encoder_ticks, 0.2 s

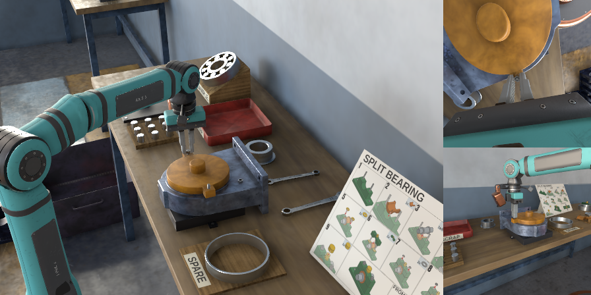R joints -20 -8 105 0 83 -49, 544 171 136, 0 -1 -100, -93 36 0, 12. Camera -221 -1222 1054, 46 73 -50, 83 -56 -5
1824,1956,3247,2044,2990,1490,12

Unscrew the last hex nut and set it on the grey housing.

1826,1954,3247,2049,2987,1066,0
